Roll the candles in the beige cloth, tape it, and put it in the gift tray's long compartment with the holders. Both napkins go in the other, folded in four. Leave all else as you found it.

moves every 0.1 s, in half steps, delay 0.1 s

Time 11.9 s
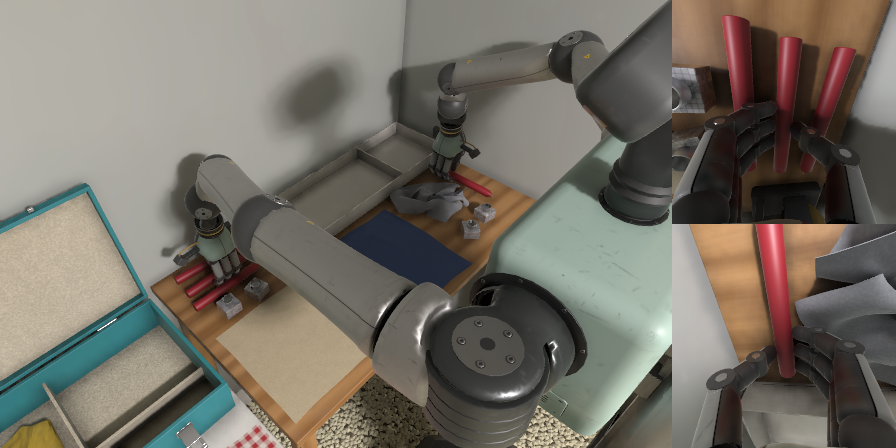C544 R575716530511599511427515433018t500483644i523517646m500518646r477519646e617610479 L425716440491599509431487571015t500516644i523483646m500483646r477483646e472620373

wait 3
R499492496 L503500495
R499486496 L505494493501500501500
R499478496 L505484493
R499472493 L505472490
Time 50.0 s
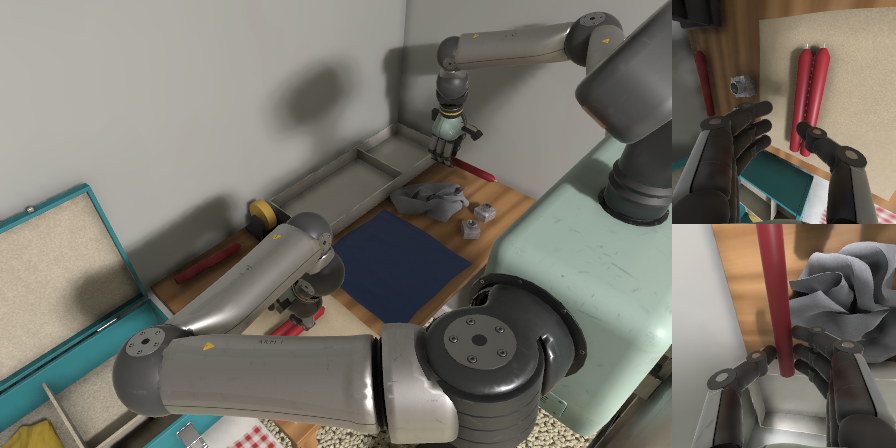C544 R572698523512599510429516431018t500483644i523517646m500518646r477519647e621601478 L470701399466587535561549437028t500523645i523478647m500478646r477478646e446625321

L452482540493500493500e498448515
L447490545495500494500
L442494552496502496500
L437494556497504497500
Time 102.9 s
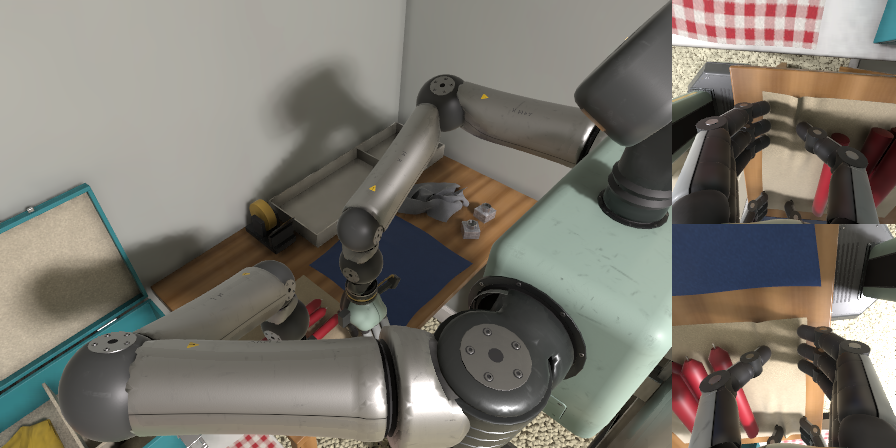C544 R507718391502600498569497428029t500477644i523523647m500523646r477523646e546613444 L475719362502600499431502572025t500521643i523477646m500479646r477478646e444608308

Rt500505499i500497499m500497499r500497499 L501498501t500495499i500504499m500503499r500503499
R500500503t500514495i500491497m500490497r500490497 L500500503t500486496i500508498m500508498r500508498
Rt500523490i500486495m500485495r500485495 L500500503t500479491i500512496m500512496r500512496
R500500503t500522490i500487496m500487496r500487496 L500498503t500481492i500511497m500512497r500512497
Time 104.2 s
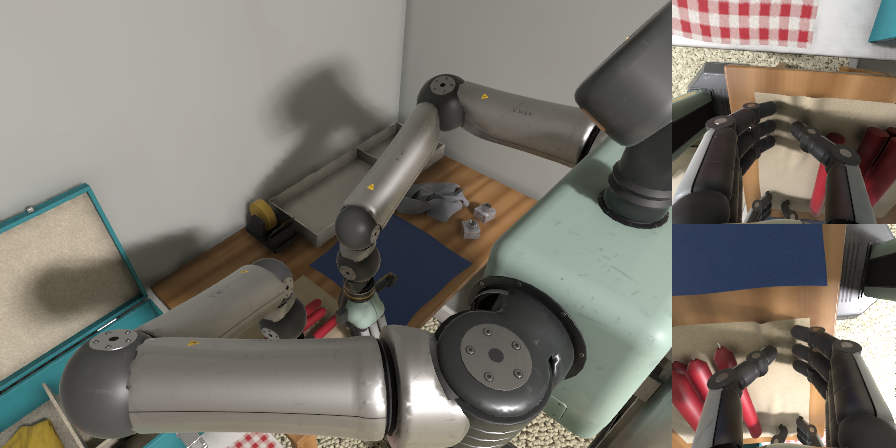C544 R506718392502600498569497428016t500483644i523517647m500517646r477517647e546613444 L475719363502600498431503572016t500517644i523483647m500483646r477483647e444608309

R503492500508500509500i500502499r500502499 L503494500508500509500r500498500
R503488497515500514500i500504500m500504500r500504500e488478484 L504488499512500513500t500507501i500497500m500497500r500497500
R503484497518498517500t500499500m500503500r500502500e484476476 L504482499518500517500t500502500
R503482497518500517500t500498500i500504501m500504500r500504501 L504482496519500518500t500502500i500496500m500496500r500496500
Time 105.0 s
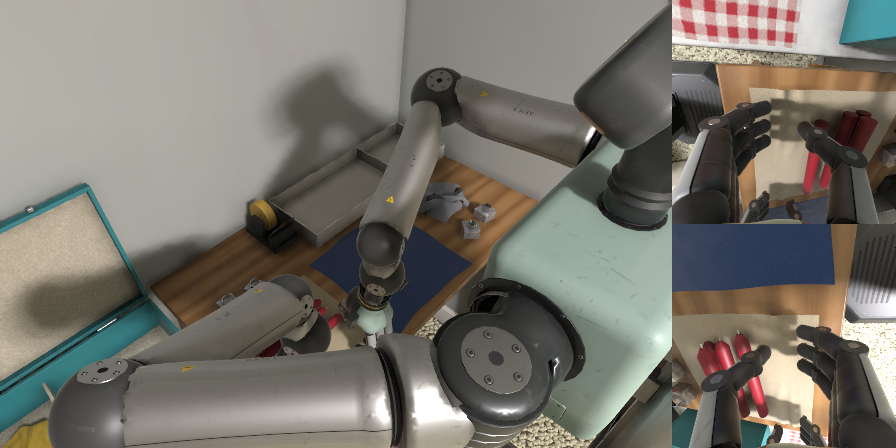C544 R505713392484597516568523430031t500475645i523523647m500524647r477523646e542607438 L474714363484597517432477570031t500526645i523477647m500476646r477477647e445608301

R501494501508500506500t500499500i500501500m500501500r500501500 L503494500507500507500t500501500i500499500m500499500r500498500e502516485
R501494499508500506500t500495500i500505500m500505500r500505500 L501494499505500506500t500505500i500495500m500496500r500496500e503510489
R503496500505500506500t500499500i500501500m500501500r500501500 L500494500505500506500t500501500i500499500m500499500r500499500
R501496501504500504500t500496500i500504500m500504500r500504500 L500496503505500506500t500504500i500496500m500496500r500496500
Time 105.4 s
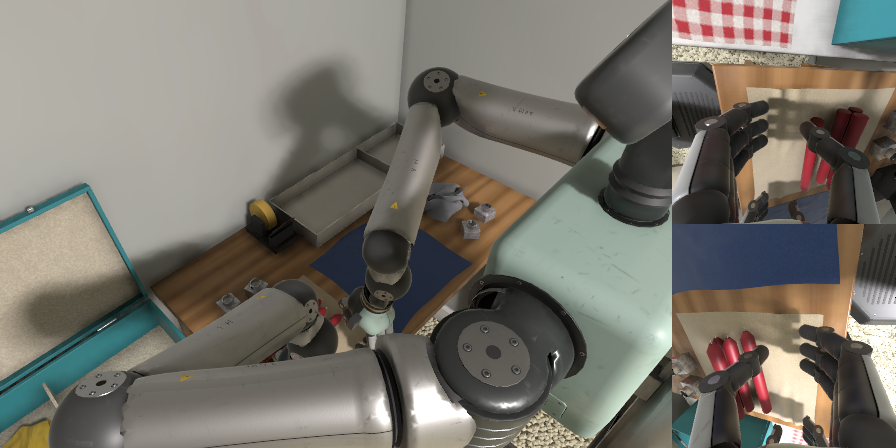C544 R505712392480595522566530431037t500472645i523526647m500527647r477526647e541605436 L474713363480596521434471569037t500528645i523473647m500473646r477473647e445610299

R500494503504500504500t500499500i500501500m500501500r500501500 L501494504504500504500t500501500i500499500m500499500r500499500
R500496503504500504500t500495500i500504500m500504500r500504500 L501496501503500503500t500505500i500496500m500495500r500496500
R501496501t500499500i500501500m500501500r500501500 L501496501504500502500t500501500i500499500m500499500r500499500
R501496501501500501500t500496500i500504500m500504500r500504500 L500496503t500504500i500496500m500496500r500496500
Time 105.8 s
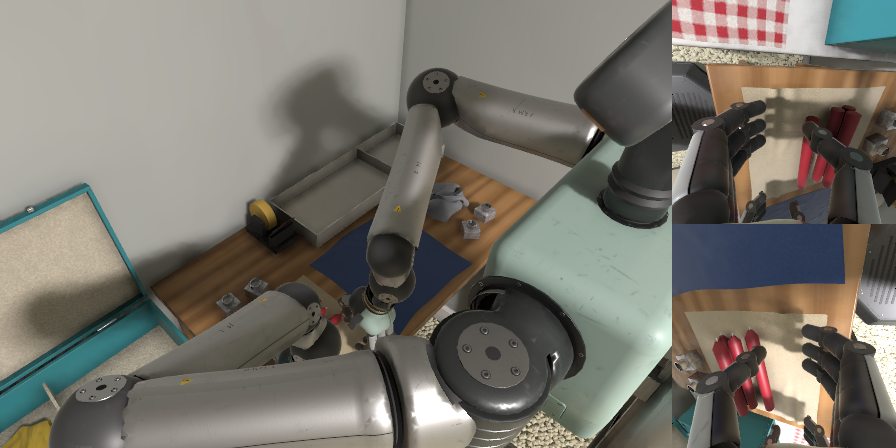C544 R505712393477594524566534432042t500469645i523529647m500529647r477529647e540605434 L474713364477594524434467568043t500531645i523471647m500470646r477470647e445611298

R500496503t500499500i500501500m500501500r500501500 L500496503501500501500t500501500i500499500m500499500r500499500
R498496504t500495500i500504500m500504500r500504500 L500496503t500505500i500496500m500496500r500496500
R498496504t500499500i500501500m500501500r500501500 L500496503t500501500i500499500m500499500r500499500
R500496503t500496500i500504500m500504500r500504500 L498494504t500504500i500496500m500496500r500496500
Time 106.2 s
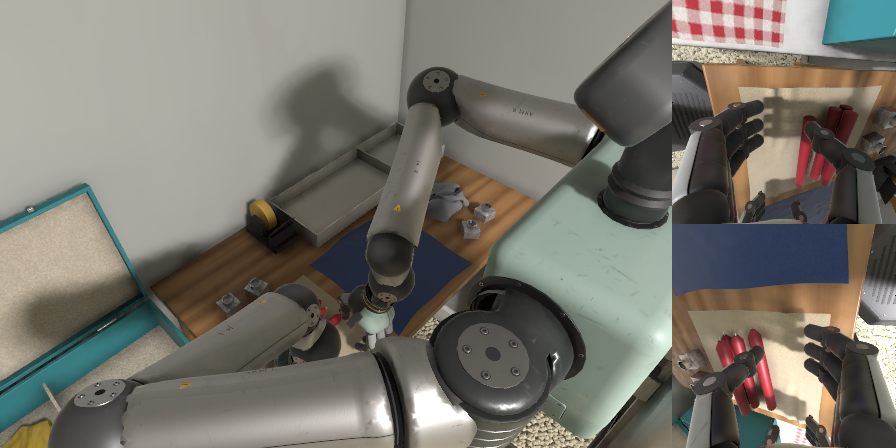C544 R504711393476594524565534432046t500467645i523531647m500531647r477531647e540605434 L473712364477594525435466568047t500533645i523469647m500468646r477468647e445611297

R500496503t500499500i500501500m500501500r500501500 L498496504t500501500i500499500m500499500r500499500
R498496504t500495500i500504500m500504500r500504500 L498496504t500505500i500495500m500496500r500496500
R497496505t500499500i500501500m500501500r500501500 L500496506t500501500i500499500m500499500r500499500
R497496505t500495500i500504500m500504500r500504500 L498496507t500505500i500496500m500496500r500496500
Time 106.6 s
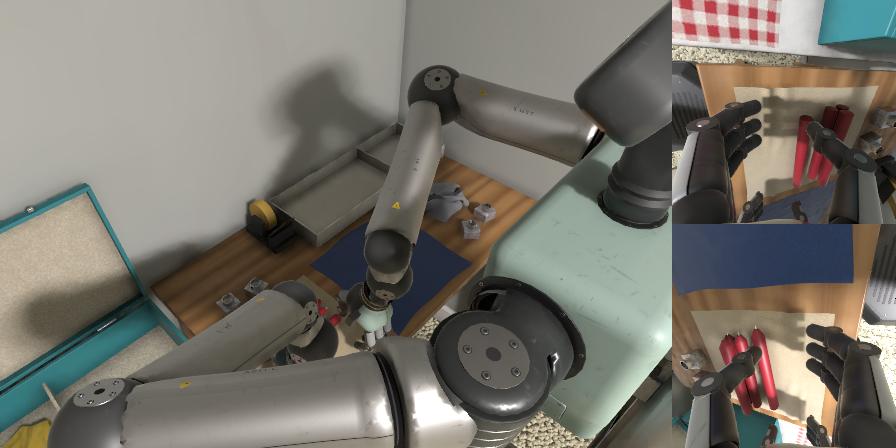C544 R503710394476594524565534432053t500464645i523534647m500534647r477534647e540604435 L472711366476594525435466568053t500536645i523465647m500465646r477465647e445611297

R498498504t500499500i500501500m500501500r500501500 L497496505t500501500i500499500m500499500r500499500
R498498504t500495500i500505500m500504500r500504500 L498496504t500505500i500496500m500495500r500495500
R497496505t500499500i500501500m500501500r500501500 L498496504t500501500i500499500m500499500r500499500
R497496505t500496500i500504500m500504500r500505500 L497496505t500504500i500496500m500496500r500496500
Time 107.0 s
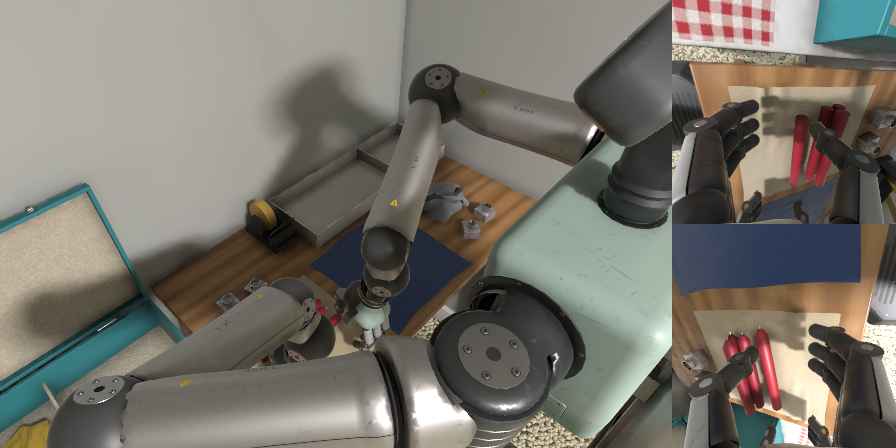C544 R502710396476594524565534432058t500461645i523537647m500537647r477537647e541604436 L471711367477594525435466568059t500539645i523463647m500462646r477462647e445610298

R497498505t500499500i500501500m500501500r500502500 L497496505t500501500i500498500m500499500r500499500
R497498505t500495500i500505500m500505500r500505500 L497496505t500505500i500495500m500495500r500495500
R500496506t500498500i500501500m500501500r500501500 L497496505t500502500i500499500m500499500r500499500
R498496504t500495500i500504500m500505500r500504500 L498498507t500505500i500496500m500496500r500496500
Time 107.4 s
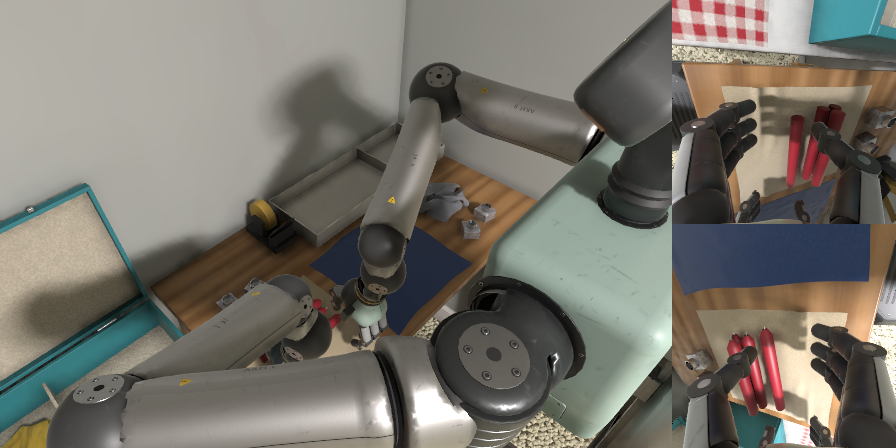C544 R501710397476594524565534432064t500459645i523540647m500540647r477540647e541604436 L470711368477594525435466568065t500542645i523459647m500459646r477459647e445610298

R498496504t500498500i500501500m500501500r500501500 L500498506t500502500i500499500m500499500r500499500
R497498505t500495500i500505500m500505500r500504500 L498496504t500505500i500495500m500495500r500495500
R498498504t500498500i500502500m500501500r500501500 L498496504t500502500i500498500m500498500r500498500
R500498503t500496500i500505500m500505500r500505500 L498498504t500504500i500495500m500495500r500495500
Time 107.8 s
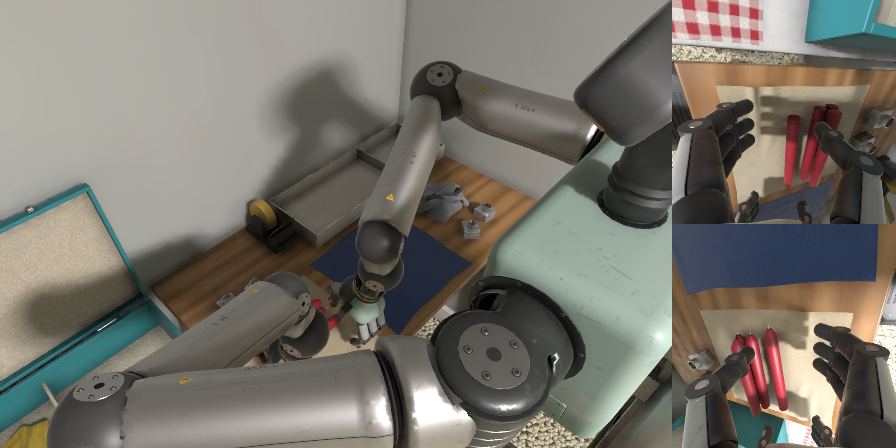C544 R500709398476594524565534432070t500455645i523543647m500543647r477543647e542603437 L469710369477594525435466568071t500545645i523456647m500456646r477456647e445610298

R500498503t500498500i500502500m500502500r500502500 L498498504t500502500i500498500m500498500r500498500
R500498503t500495500i500505500m500505500r500505500 L500496503t500505500i500495500m500495500r500495500
R500498503t500498500i500501500m500501500r500502500 L500496503t500502500i500499500m500499500r500499500
Rt500495500i500504500m500504500r500505500 Lt500505500i500496500m500496500r500496500
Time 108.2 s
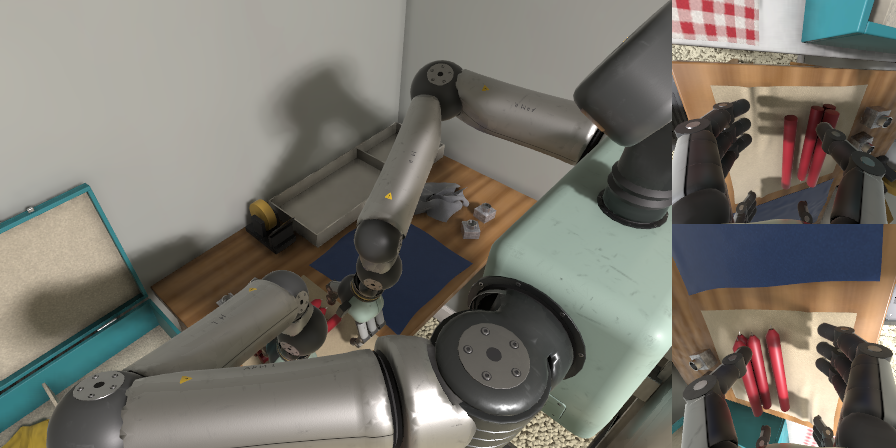C544 R499709399476594524565534432077t500452645i523547647m500547647r477547647e542603437 L468710370477594525435466568078t500548645i523453647m500453646r477453647e445610299

R501498501t500493500i500507500m500507500r500507500 Lt500507500i500493500m500493500r500493500
Rt500490500i500510500m500510500r500510500 L503498500t500510500i500490500m500490500r500490500
Rt500488500i500511500m500512500r500511500 Lt500512500i500489500m500489500r500489500
Rt500489500i500511500m500512500r500511500 Lt500512500i500489500m500488500r500488500
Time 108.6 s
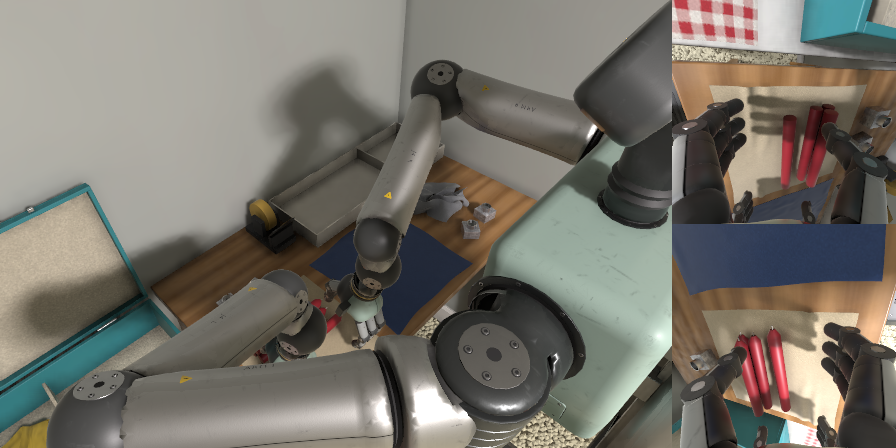C544 R499709399476594524565534432092t500445645i523555647m500554647r477555647e542603438 L468710370477594525435466568093t500556645i523445647m500445647r477445647e445609299

Rt500489500i500512500m500512500r500511500 Lt500513499i500488499m500489500r500488499
Rt500487500i500512500m500510500r500511500 Lt500511500i500488500m500491501r500490500
Rt500488500i500509500m500509500r500509500 Lt500510500m500492500r500491500
Li500495500m500495500r500495500
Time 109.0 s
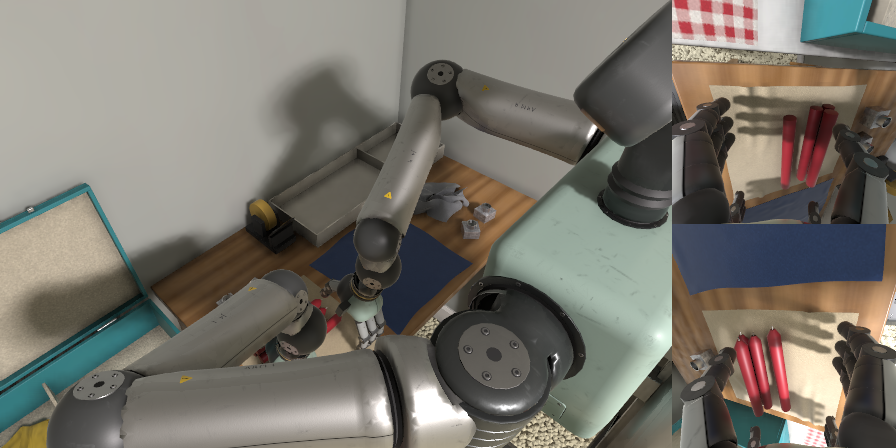C544 R499709399476594524565534432120t500431646i523570647m500569647r477569647e542603438 L468710370477594525435466568120t500569645i523430647m500431647r477431647e445609299

Ri500502500
Rt500499500
Rt500499500i500501500m500501500r500502500 Lt500502500i500499500m500498500r500499500
hold
L503500500
R503502500 L503502500
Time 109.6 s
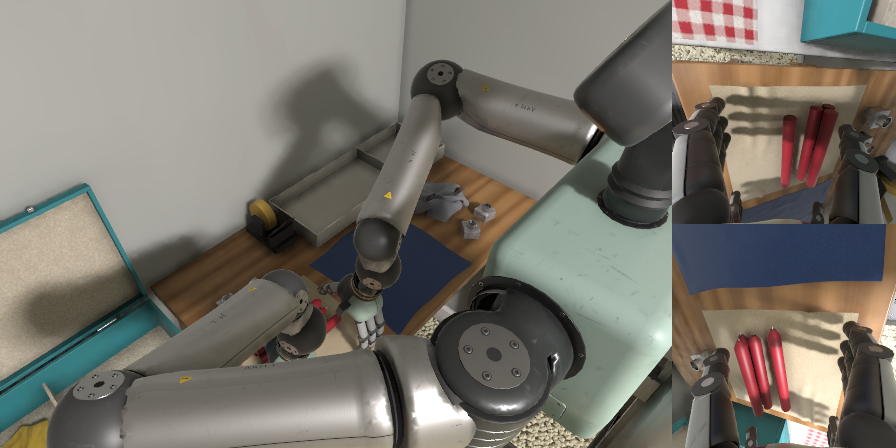C544 R499709399476594524565534432126t500424645i523574647m500574647r477574647e542603438 L468710370477594525435466568126t500576645i523426647m500426647r477427647e445609299

R503506500 L503504500
R503508500 L503506500
R503508500 L503508500
R503506500 L501506499
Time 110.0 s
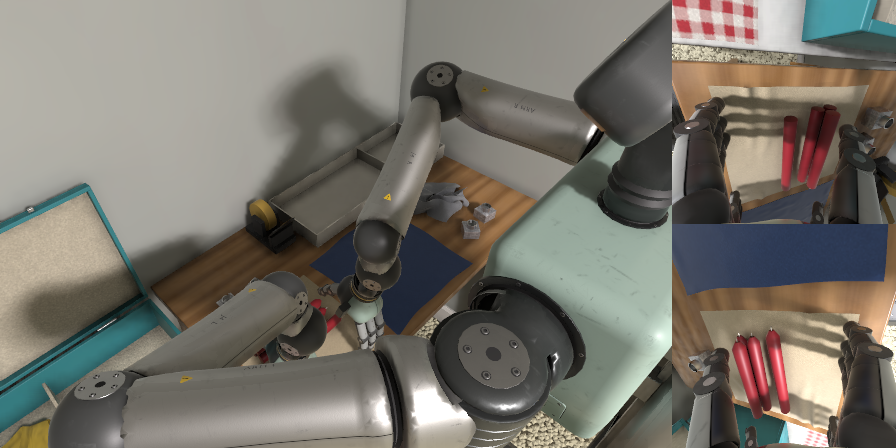C544 R499710399476594524565534432126t500424645i523574647m500574647r477574647e542604437 L468711370477594525435466568126t500576645i523426647m500426647r477426647e445610299

L501504499
R503500500
hold
hold
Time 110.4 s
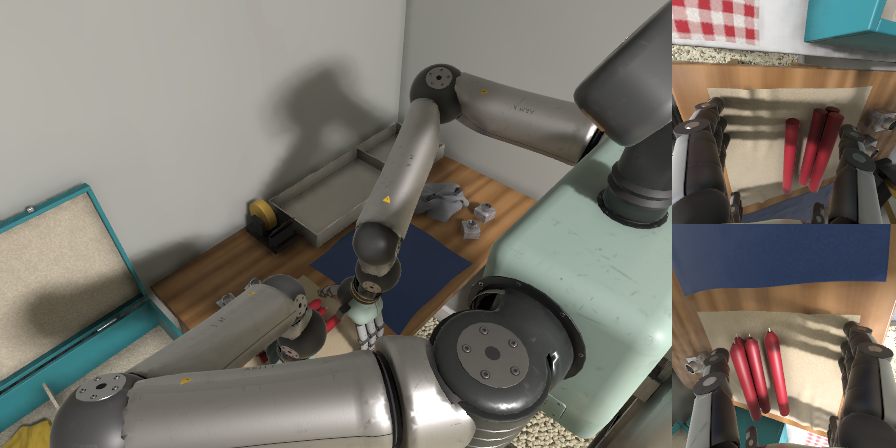C544 R499711399476594524565534432126t500424645i523574647m500574647r477574647e542605437 L468713370477594524435466568126t500576645i523426647m500426647r477426647e445611299

hold
R501500499
L503500500
R503502500 L503502500
hold
Rr500499500 Lm500501500
L501502501i500499500
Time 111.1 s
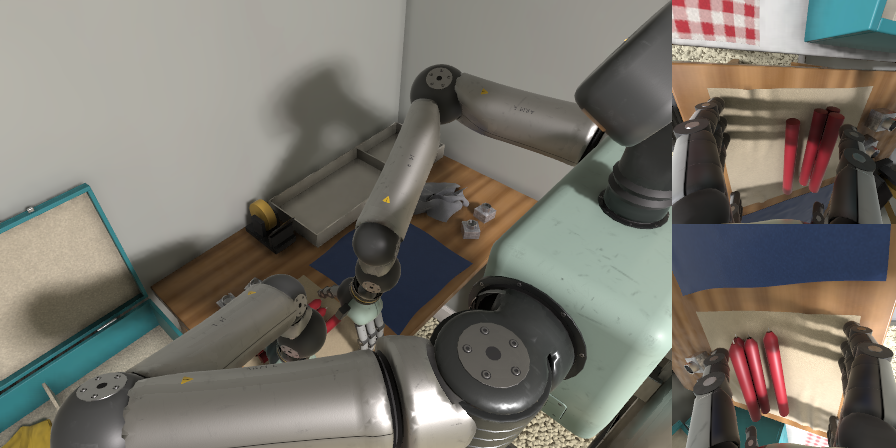C544 R499712399476594524565534432126t500424645i523574647m500574647r477575647e542605437 L468713370477594524435467568126t500576645i523426647m500426647r477426647e445611299

Lr500499500
L503502500
hold
R501502501t500500499i500501499 L503502500
Rm500500499 L501502501i500500499
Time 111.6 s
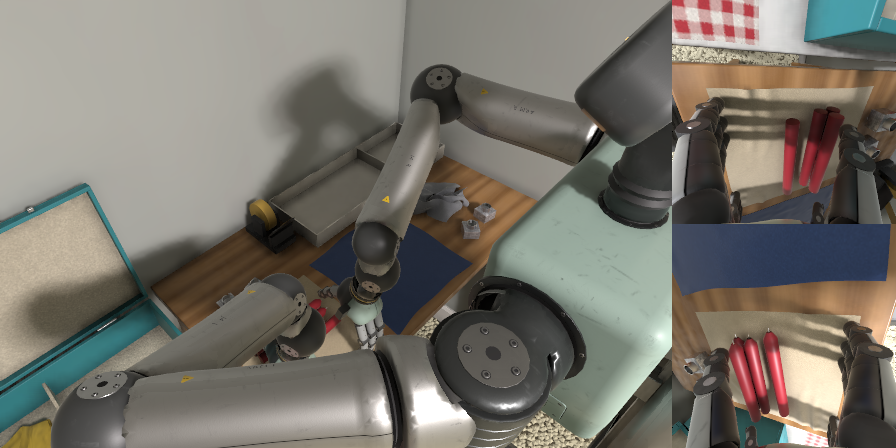C544 R499712399477594524565533432126t500424645i523574647m500574647r477574647e542605438 L468713370477594524435467568126t500576645i523426647m500427647r477426647e445611299

R500502503 L500502503m500499500
R497500505 L498502504
R497500508r500499500 L497500505r500501500
R497500508 L497500508
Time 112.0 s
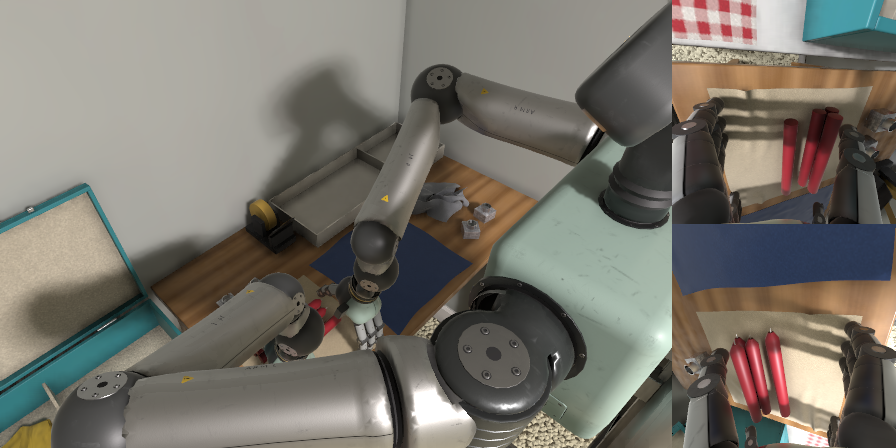C544 R498712399477594524566533432126t500424645i523575646m500574646r477575646e542605438 L467713371477594524435467568126t500576645i523426646m500424646r477424646e445611299

R495500507i500499501m500500501 L497500508i500500501m500502501
R495500507r500498501 L495500507r500502501
R495500507 L495500507m500503501
R495500507i500498501r500498501 L495500507m500503501
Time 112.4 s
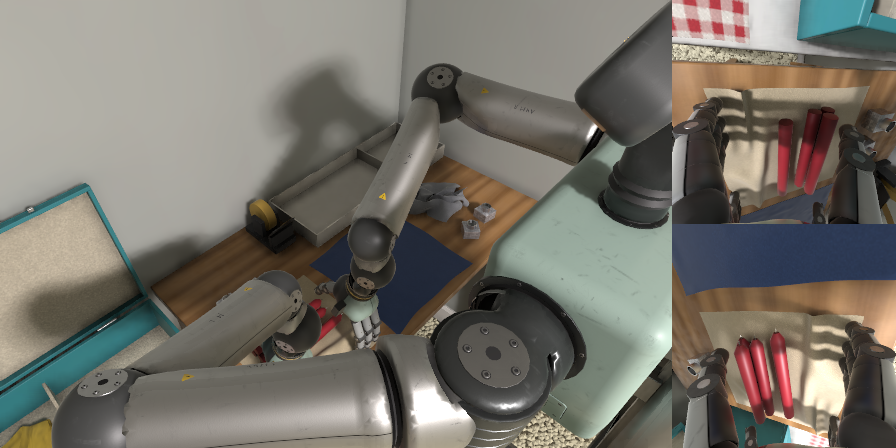C544 R497712401477594524566533432126t500424645i523575646m500576646r477574646e542605438 L466713372477594524434467568126t500576645i523424646m500425646r477426647e445611300

R495500507m500498501 L495500507i500503501r500501500
R497500508 L497500505
Rm500498501 L498500504
R500500503 L500500503
